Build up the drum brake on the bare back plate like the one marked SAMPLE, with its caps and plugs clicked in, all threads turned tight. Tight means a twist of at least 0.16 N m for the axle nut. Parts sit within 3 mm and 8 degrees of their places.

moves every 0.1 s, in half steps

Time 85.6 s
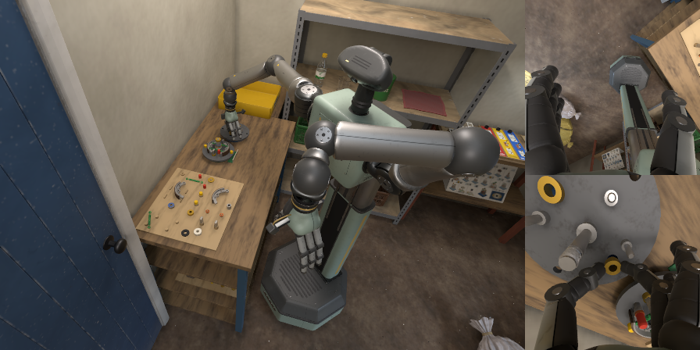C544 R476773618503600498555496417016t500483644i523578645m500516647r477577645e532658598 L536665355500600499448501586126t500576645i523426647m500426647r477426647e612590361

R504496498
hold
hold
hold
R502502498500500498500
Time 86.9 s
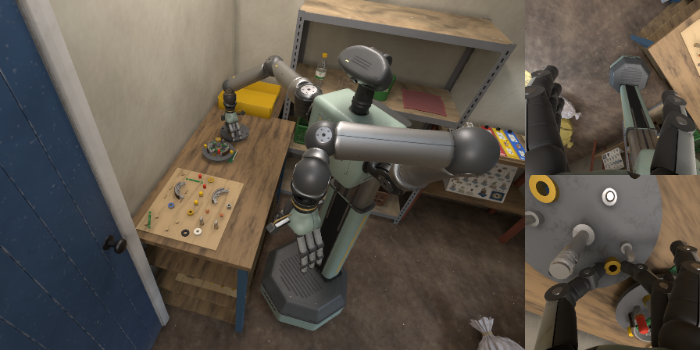C544 R476776618504600497555495417016t500483644i523578645m500516647r477577645e530659598 L536665355500600499448500586126t500576645i523426647m500426647r477426647e612590361

R498498498
R500498500
R504498504
R506498504
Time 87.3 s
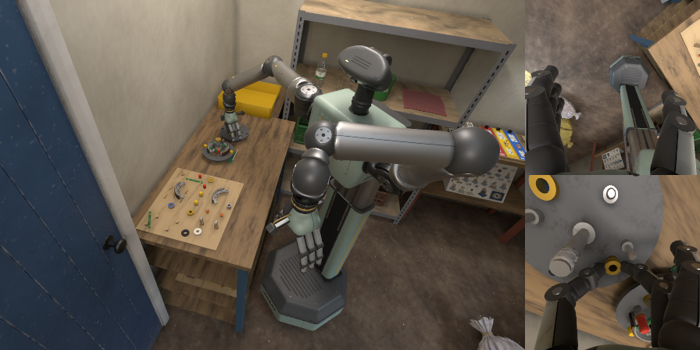C544 R475776618504600497555495417016t500483644i523578645m500516647r477577645e529659597 L536665355500600499448501586126t500576645i523426647m500426647r477426647e612590361

R506498500
hold
R502498496
hold
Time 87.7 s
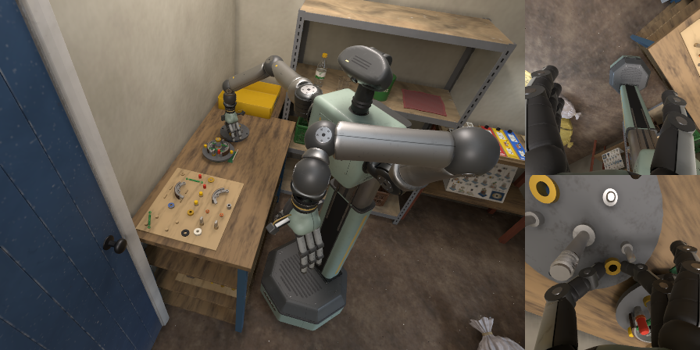C544 R476776618504600497555495416016t500483644i523578645m500516647r477577645e529659598 L536665355500600499448501586126t500576645i523426647m500426647r477426647e612590361

R500498500
hold
R502500500
hold
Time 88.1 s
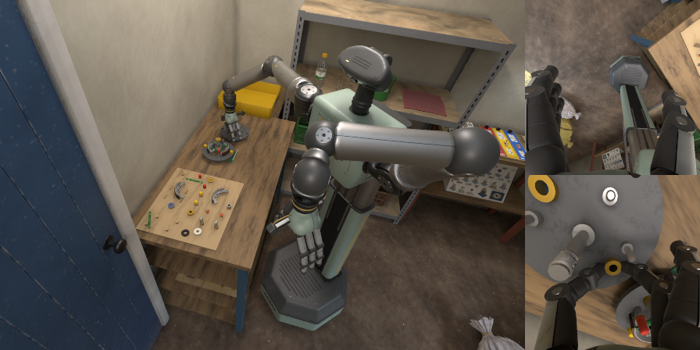C544 R476776618504600497555495417016t500483644i523578645m500517647r477577645e529659597 L536665355500600499448500586126t500576645i523426647m500426647r477426647e612590361

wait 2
Rt500506499m500488496
Rt500502500m500496499
Rt500499500m500501500
hold
Rt500499500m500501500
Rt500499500
Rt500496500i500503499m500503500r500503499
Rm500504500
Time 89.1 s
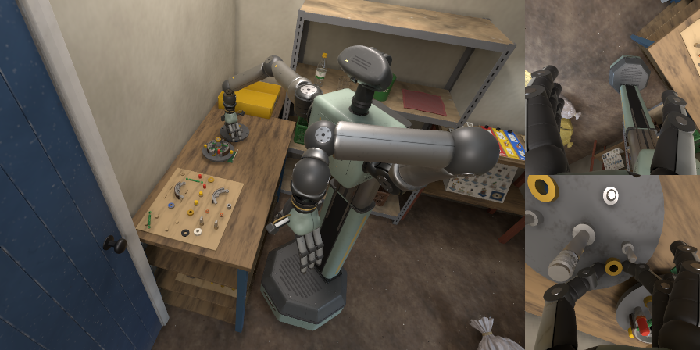C544 R475776618504600497555495417020t500481644i523578645m500519647r477577645e529659597 L536665355500600499448501586126t500576645i523426647m500426647r477426647e612590361

hold
Ri500511494r500511494
Rt500499500i500514492m500500499r500514492
Rt500499500i500517489r500514492
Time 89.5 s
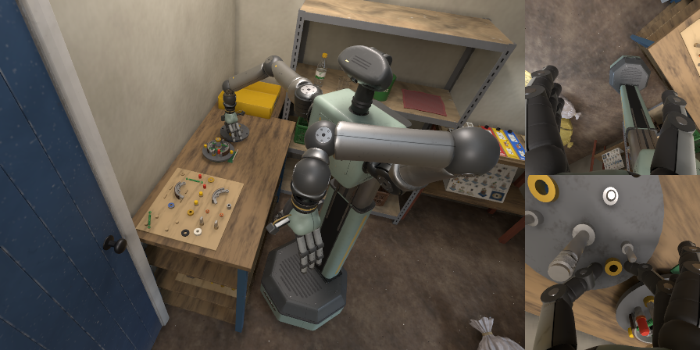C544 R475776618504600497555495417027t500478644i523588640m500522647r477587640e529659597 L536665355500600499448500586126t500576645i523426647m500426647r477426647e612590361

Ri500513490r500511492
Ri500509493r500510493
Ri500504497r500508494
Ri500504496
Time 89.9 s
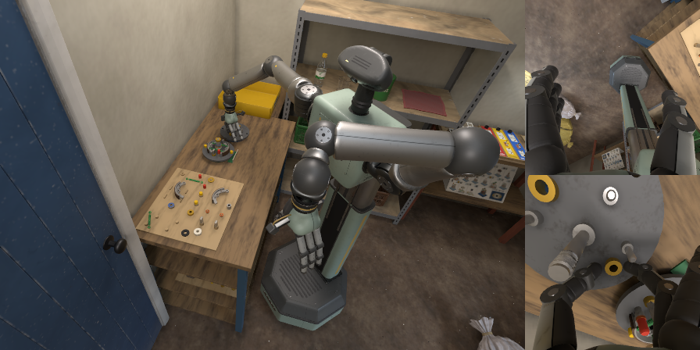C544 R475776618504600497555495417027t500477644i523600632m500522646r477601631e529659597 L536665355500600499448501586126t500576645i523426647m500426647r477426647e612590361

R502490498t500499501
R504484498502500502500t500500501m500499501r500501499
R508480497506500504500t500504500m500496500
R508478495510500505500t500505500i500504496
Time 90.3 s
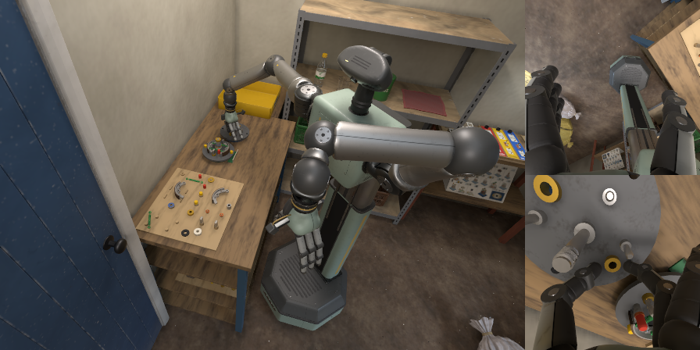C544 R476774617503600499555498416026t500477645i523598633m500521647r477602630e532658599 L536665355500600499448501586126t500576645i523426647m500426647r477426647e612590361

R506484498t500505500m500495500
R502494498502500502500t500505500m500495500r500501499
R500504500t500505500
R500508500t500505500m500495500
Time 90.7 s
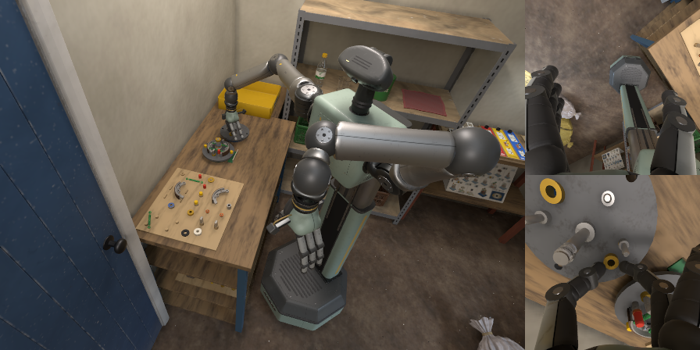C544 R476773617501600502555501416015t500483645i523598633m500515647r477601630e534657599 L536665355500600499448500586126t500576645i523426647m500426647r477426647e612590361

R502510500t500505500m500495500
R504510498t500505500m500495500
R504510498t500505500m500501500
R504516500t500505500m500501500
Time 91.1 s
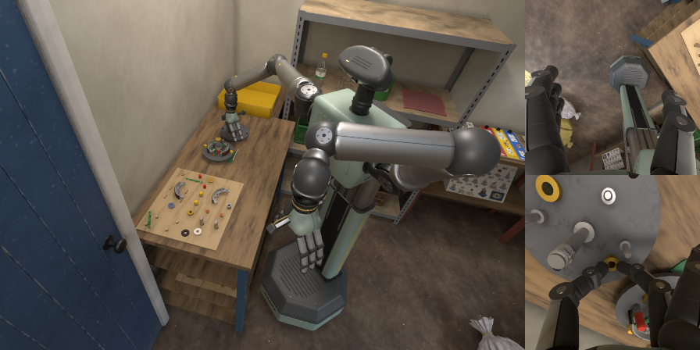C544 R476774617500600502555502416009t500486645i523598633m500513647r477601631e533657599 L536665354500600500448500586126t500576645i523426647m500426647r477426647e612590361

R504520500t500506500m500501500
R504516498t500506500
R506516496t500501500m500497499
Rt500503498i500503498m500491497r500499500
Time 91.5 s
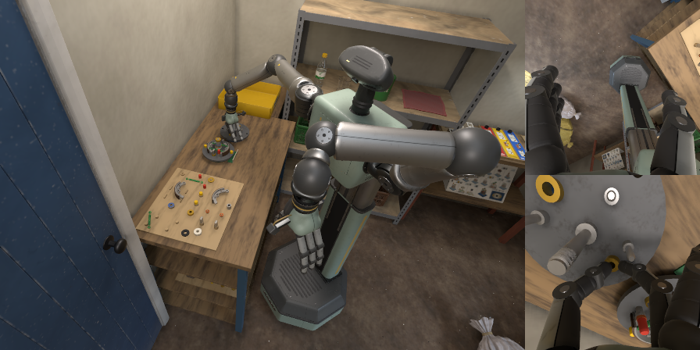C544 R475775618500600503555503416007t500490645i523598633m500515647r477601631e533658599 L536665354500600500448500586126t500576645i523426647m500426647r477426647e611590361

Rt500505498i500499501m500488496r500496504
Ri500495504r500493506
R506508496i500493506r500493505
R506502496t500504499i500495504m500492497r500496503
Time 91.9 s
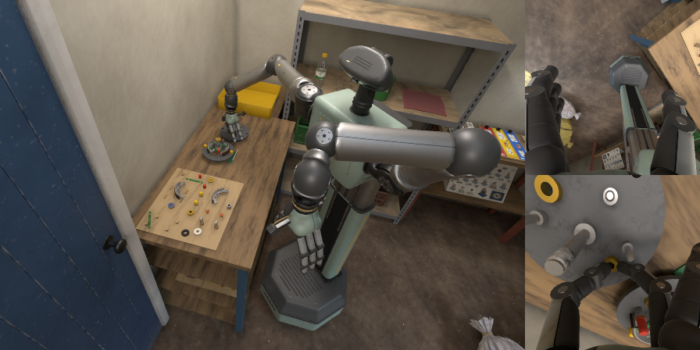C544 R476775618500600503555503416006t500489644i523595636m500513646r477595636e533658599 L536665354500600500448500586126t500576645i523426647m500426647r477426647e611590361

R506498498t500502499i500502499m500498499r500501499
R506492498t500501499i500506495m500501500r500505496
R506488496t500500499
R504486496m500502500r500503498
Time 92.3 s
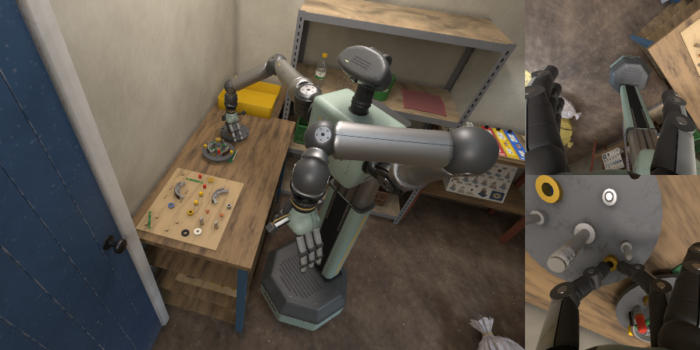C544 R476775618501600502555502416008t500488645i523595636m500513646r477595635e534657599 L535665355500600499448501586126t500576645i523426647m500426647r477426647e612590361

R504486498t500498500m500503500r500502498
Rt500493501i500504496m500506500r500503497
Rt500489501i500507494m500509500r500503497
Rt500490501m500506500r500504497
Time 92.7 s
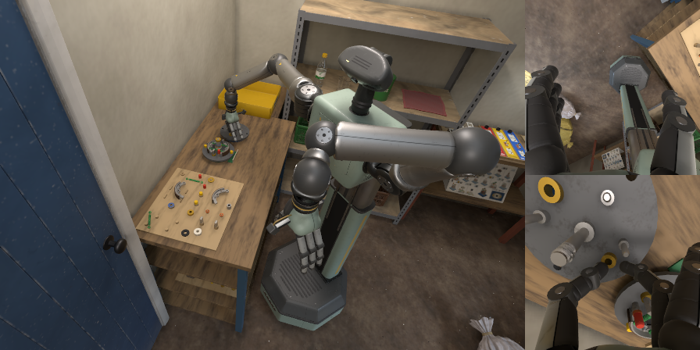C544 R476773617501600502555501416014t500485644i523595635m500517646r477596635e534657599 L536665354500600500448500586126t500576645i523426647m500426647r477426647e612590361

Rr500507494
hold
R504496500t500502500i500504497m500499500r500503497
R504492498500496500500t500505500m500496500r500501499e504508502
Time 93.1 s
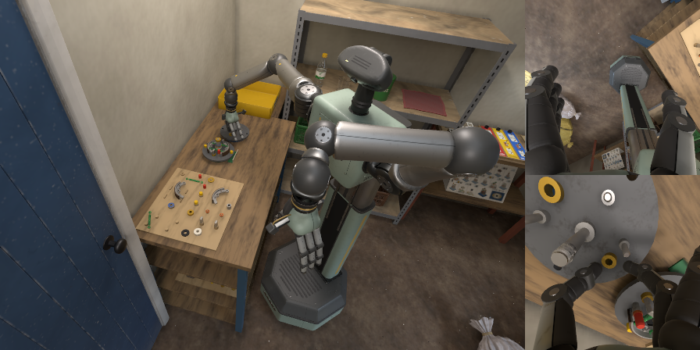C544 R476773617501600502555501416026t500477645i523600632m500521646r477602630e534657599 L536665355500600499448501586126t500576645i523426647m500426647r477426647e612590361

R504490496500492500500e506506502
R504490496500492500500t500505500m500496500e502500502
R506490496500494500500t500505500m500496500e502498504
R502492496500496502500t500505500m500496500e504496500
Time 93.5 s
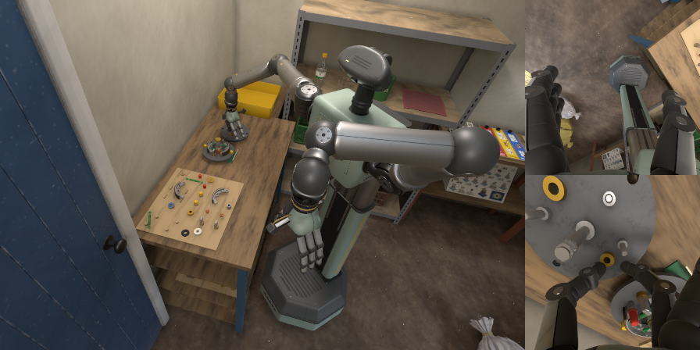C544 R477771616501600502559501420016t500483645i523602629m500517646r477603629e536657600 L536665355500600499448500586126t500576645i523426647m500426647r477426647e612590361

Rt500505500m500496500
Rt500505500m500496500
R502498500500500500500t500505500m500496500
Rt500505500m500496500
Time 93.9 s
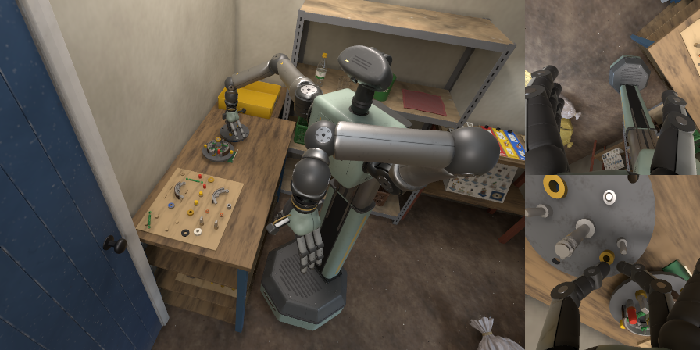C544 R476771616501600502560501420008t500488645i523602629m500513646r477603629e536657600 L536665355500600500448500586126t500576645i523426647m500426647r477426647e612590361

Rt500505500m500495500
Rt500505500m500495500
R504504498m500495500
R504512500t500502500m500495500
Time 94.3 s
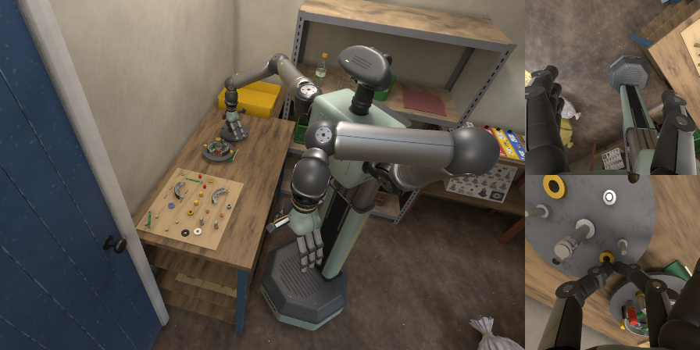C544 R477771616501600502560501420000t500493645i523602629m500508647r477603629e536657600 L536665355500600499448501586126t500576645i523426647m500426647r477426647e612590361

R504512500t500504498i500499501m500494498r500499501
R502508500t500505498i500496504m500494497r500496503
R502506498i500494505m500494497r500495504
R504504498i500495504r500495504
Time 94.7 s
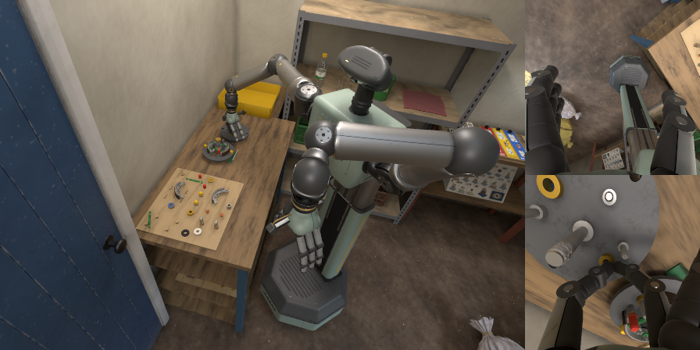C544 R476774616501600502560501420000t500494645i523600632m500507647r477599632e535657600 L536665355500600499448501586126t500576645i523426647m500426647r477426647e612590361

R504506498t500505498m500492497r500494505
R504510498t500507497i500498501m500489495r500494505
R504512498t500507497i500498501r500493505
R504514500t500506497i500498501m500490495r500493505
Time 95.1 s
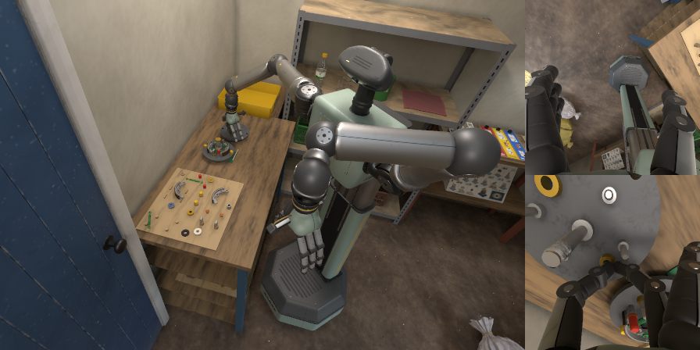C544 R476774616500600503560502420000t500495644i523591639m500507647r477593637e534658599 L536665354500600500448500586126t500576645i523426647m500426647r477426647e612590361

R506516500i500499500r500494504
R506518500i500501499r500493504
Rt500504499i500504497m500491496r500497502
Ri500505497r500499500
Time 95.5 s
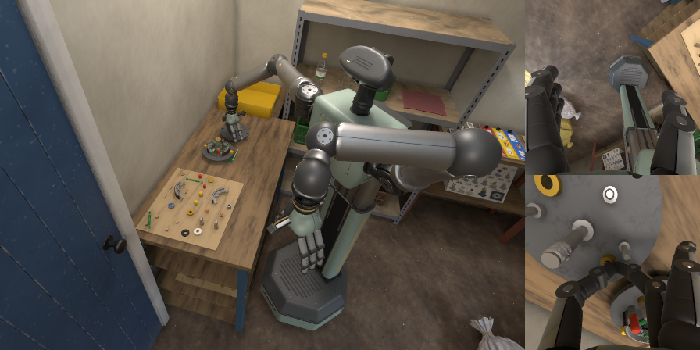C544 R476775616499600503560503420000t500495643i523585642m500508646r477586642e534658599 L536665354500600500448500586126t500576645i523426647m500426647r477426647e612590361

R506512500t500502500i500505497m500493497r500505497
R508506499t500497501i500509494m500497499r500511492
R506502500t500491502i500513490m500503500r500513491
R506496500t500494501m500501500r500512491
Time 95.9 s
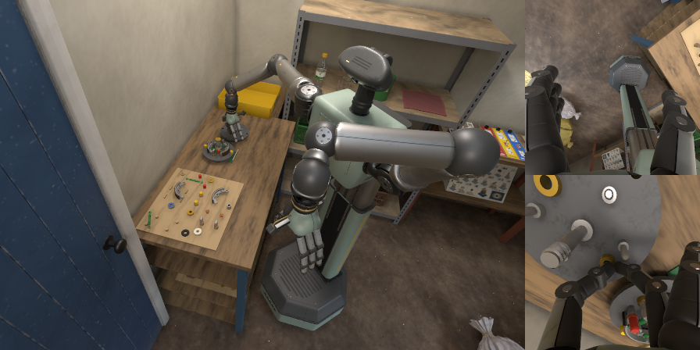C544 R476774616500600502560502420000t500494643i523593637m500509647r477595636e534658599 L536665354500600500448500586126t500576645i523426647m500426647r477426647e612590361

R506490500t500490502m500504500r500508493
R504484500m500501500
R504478500t500493501i500504496m500505500
R504476498t500493500m500507500r500504496
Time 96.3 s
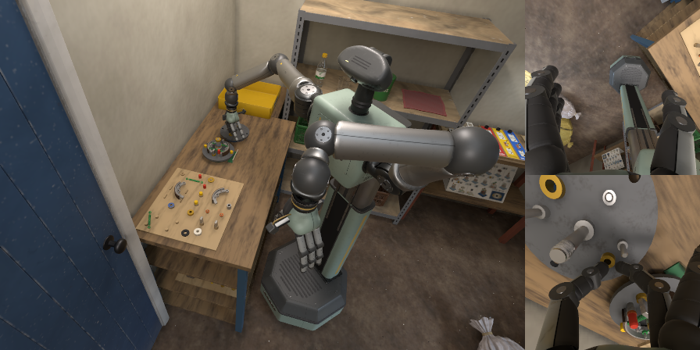C544 R477772616501600502560501420008t500485645i523599632m500511646r477599632e536657600 L536665355500600499448501586126t500576645i523426647m500426647r477426647e612590361

Rt500493500i500504496m500509500r500504496
R502494500r500504496
Ri500504496
hold
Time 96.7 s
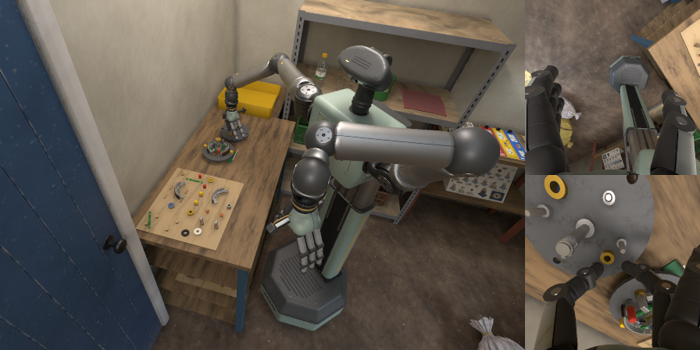C544 R477770616501600502560501420023t500479645i523599632m500520646r477599633e536656600 L536665355500600499448500586126t500576645i523426647m500426647r477426647e612590361

hold
R504504500r500504496
R504508502t500502500m500499500
R502512504t500506500i500504496m500495500
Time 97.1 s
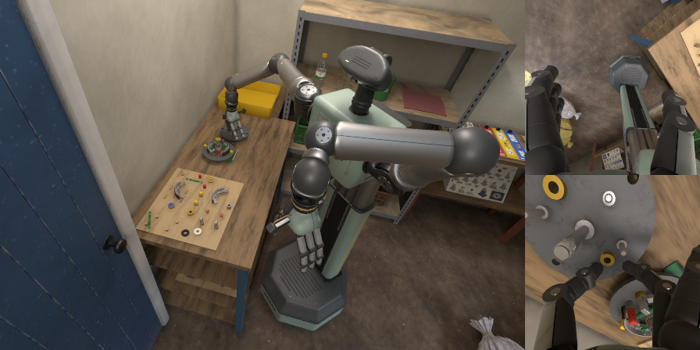C544 R477771616501600502560501420024t500478645i523598633m500520646r477598633e536656600 L536665355500600499448500586126t500576645i523426647m500426647r477426647e612590361

R502512504
R502506502t500506500m500495500
Rt500506500m500495500
R502502500t500506500m500495500
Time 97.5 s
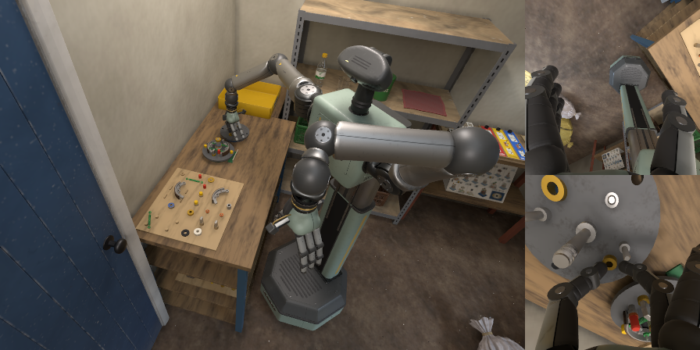C544 R477773617501600502560501420012t500485645i523598633m500515647r477598633e535657600 L536665355500600499448501586126t500576645i523426647m500426647r477426647e612590361

R504508500t500506500m500495500
R502510498t500506500m500495500
R504510498t500505500m500495500
R504514498t500505500m500495500
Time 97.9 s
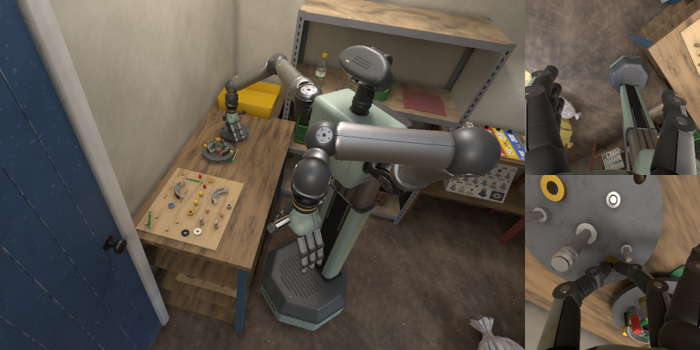C544 R476774618500600503560502420002t500490645i523598633m500510647r477598633e534657599 L536665354500600500448500586126t500576645i523426647m500426647r477426647e612590361

R504520498m500495500
R504524498t500504498i500504496m500495498r500504496
R504530496t500507497i500502499m500490496r500501499
R504534496t500508497i500497502m500488495r500497502
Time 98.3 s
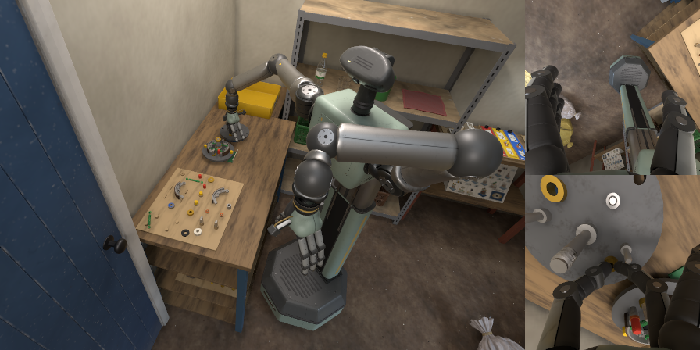C544 R477774618500600503560503420002t500490645i523598633m500509647r477598633e533657599 L537665354500600500448500586126t500576645i523426647m500426647r477426647e611590361

R502536496i500495504r500495504
R502536498t500507498i500494505m500490497
Ri500493505
Ri500498502
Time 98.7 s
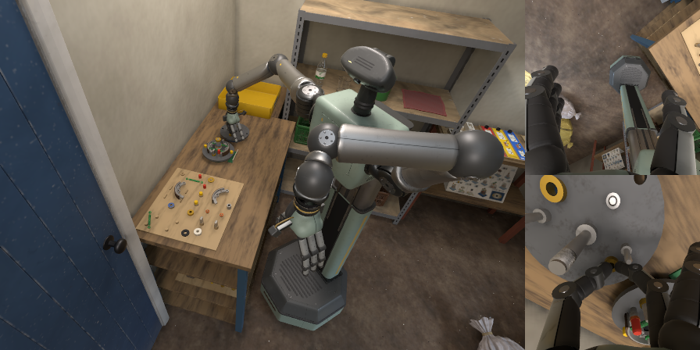C544 R477775618499600504560504420002t500491644i523593637m500511647r477592638e533657599 L537666353500600500448500586126t500576645i523426647m500426647r477426647e611590361

Rm500489496
R504526496t500504500i500507495m500491497r500504497
R504518496t500499501m500497499e498510498
R504506496t500493501i500511491m500503499r500510492
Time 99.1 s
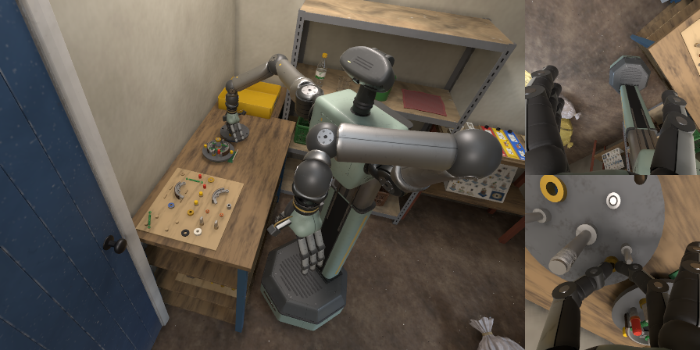C544 R477775618500600504560503420002t500491644i523593637m500511647r477593637e534658599 L536666354500600500448500586126t500576645i523426647m500426647r477426647e611590361

R504498496t500495501m500501499
R504492496t500491501i500507494m500505500r500507494
R502486498t500487502i500504496m500507501
R504486498t500488501i500504496m500510501r500502498
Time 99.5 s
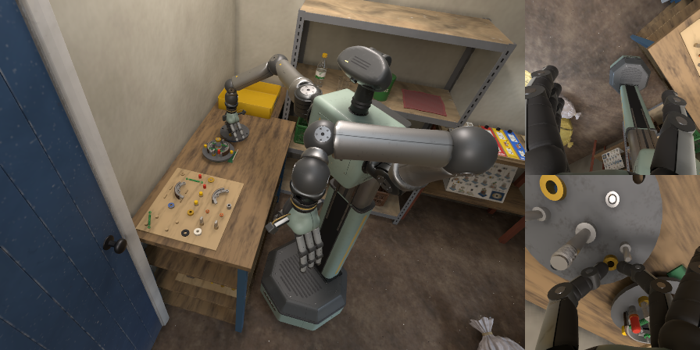C544 R476774617501600502560501420013t500484645i523600631m500514646r477601631e535657600 L535665355500600499448501586126t500576645i523426647m500426647r477426647e612590361

Rt500492500m500508500
Rt500497500i500504496
R502498500i500504496r500502498
Rr500503497
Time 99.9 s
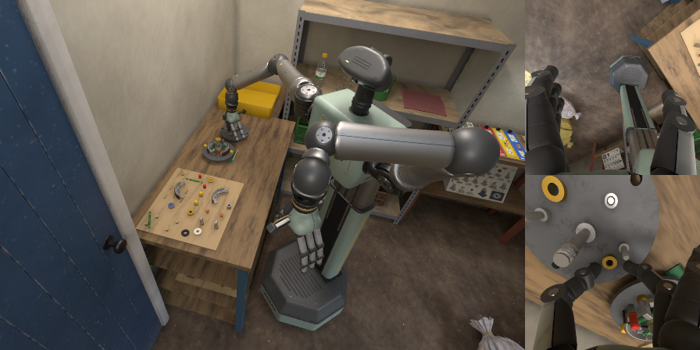C544 R477773617501600502560501420028t500476645i523599632m500522646r477600631e535657600 L536665355500600499448500586126t500576645i523426647m500426647r477426647e612590361

hold
R502496498t500502500i500504497m500498500r500502498
R502492494
R501484486t500504499i500503498m500495499r500501499
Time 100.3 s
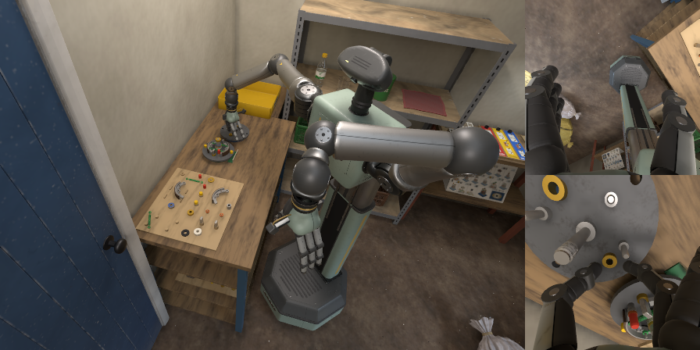C544 R477772617501600502560501420026t500478645i523601631m500521646r477600632e536657600 L536665355500600499448501586126t500576645i523426647m500426647r477426647e612590361

R500468468t500502500i500502498m500499500r500503498
R498452448500498500500
R497438424498498498500t500504499i500499500m500495499r500502498
R495432404498498498500t500501500i500502498m500499500r500502498e512498503
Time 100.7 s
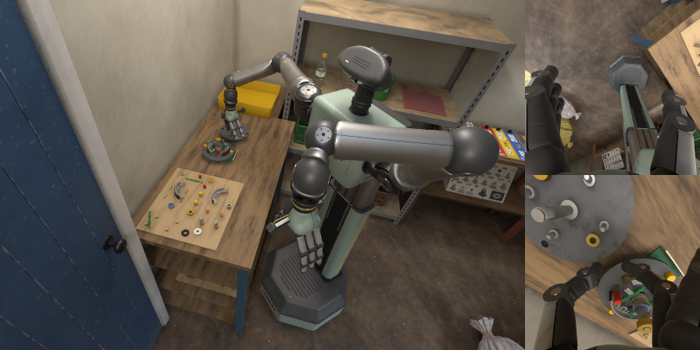C544 R476763606501600502561501421021t500480645i523600631m500519646r477602630e540655601 L536665355500600499448501586126t500576645i523426647m500426647r477426647e612590361

R494440392t500502500i500502498m500498500r500501499e498492500 Le498500498
R492452386498496498500t500505499i500502499m500494499r500497503e475478492
R493472382498494496500t500500501i500504496m500501500r500501500e463484491
R491486378496494496500i500503497m500501501
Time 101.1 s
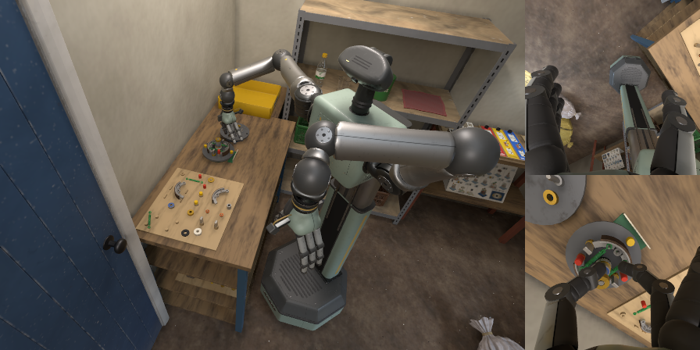C544 R473753580502600501563499422014t500483644i523600631m500514646r477601630e536652600 L536665355500600499448501586126t500576645i523426647m500426647r477426647e612590361

R491496382496496498500t500498500m500503501
R491498382496496498500t500499500
R493498382498494496500
R493498380498494498500
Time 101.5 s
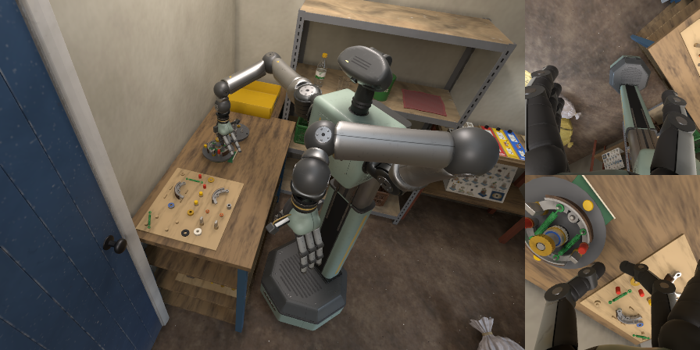C544 R471752554504600499566496425018t500481645i523602629m500517647r477602630e524655595 L536665355500600499448501586126t500576645i523426647m500426647r477426647e612590361

R493504382496494498500
R491510380496494498500
R491522382498496498500
R492536386498496498500e417524434
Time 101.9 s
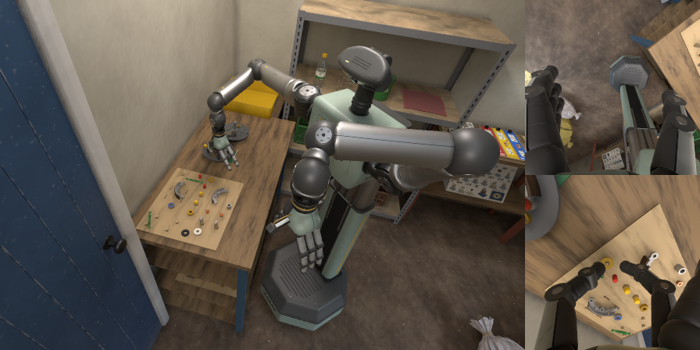C544 R469756527505600497569494428018t500481645i523602629m500517647r477602630e507660585 L536665355500600499448501586126t500576645i523426647m500426647r477426647e612590361

R494548390
R493554400498498500500
R498554420
R498540440498498500500
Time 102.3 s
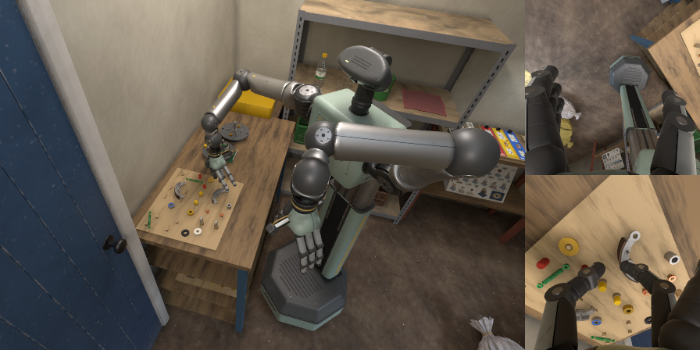C544 R467768506506600496570493429018t500481645i523602629m500517647r477602630e493666569 L536665354500600500448500586126t500576645i523426647m500426647r477426647e612590361

R499524462
R501512482
R502504494
hold
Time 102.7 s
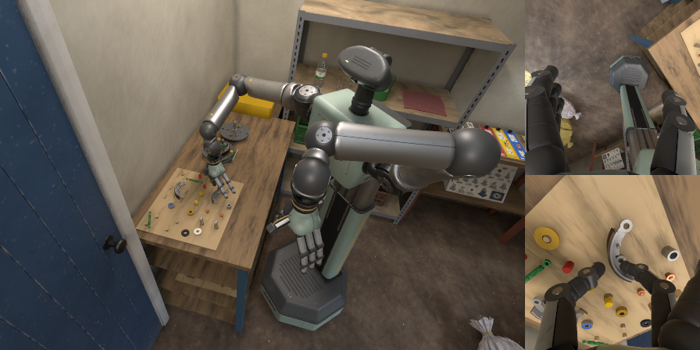C544 R467772500506600495570492429018t500481645i523602629m500517647r477602630e490669564 L536665355500600499448500586126t500576645i523426647m500426647r477426647e612590361

R502500500
hold
hold
hold
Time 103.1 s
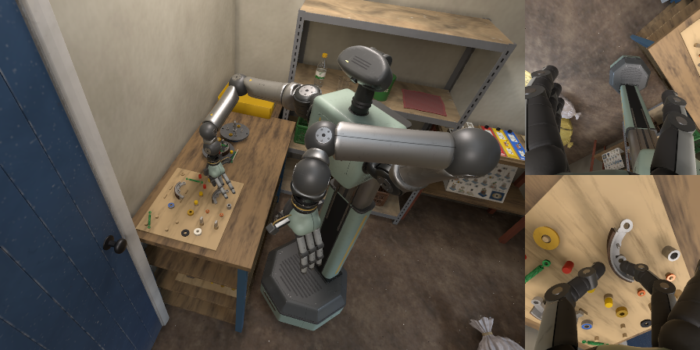C544 R467772500506600495570492429018t500481645i523602629m500517647r477602630e490669564 L536665354500600500448500586126t500576645i523426647m500426647r477426647e612590361

R502504500
R502510502500502500500
R502518502
R502522500
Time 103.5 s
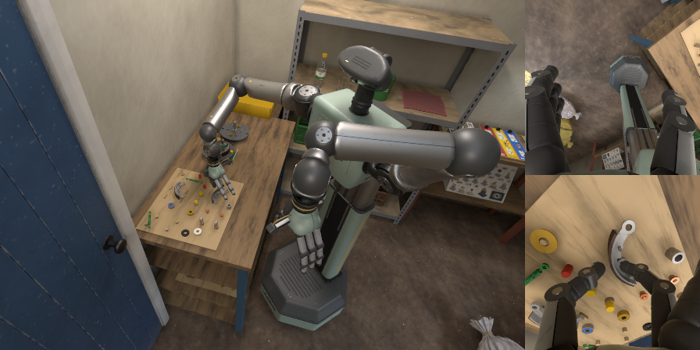C544 R467775500506600495570492429018t500481645i523602629m500517647r477602630e490670564 L536665355500600499448500586126t500576645i523426647m500426647r477426647e612590361

R504522500
R502516500
R502512500500500500500
R502506500
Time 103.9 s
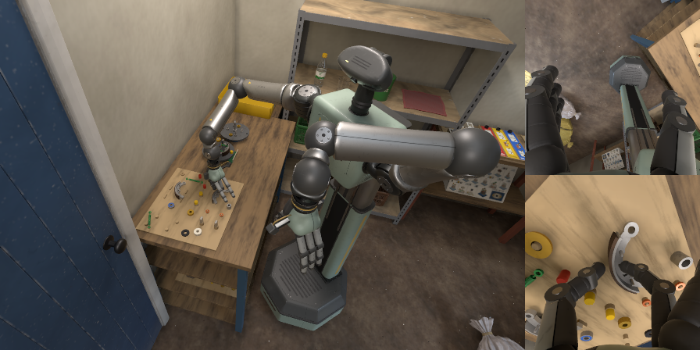C544 R467779500507600495570492429018t500481645i523602629m500517647r477602630e489672563 L536665354500600500448500586126t500576645i523426647m500426647r477426647e612590361

R502502500
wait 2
Rt500502500m500499500r500501499
Rt500505500m500495500
hold
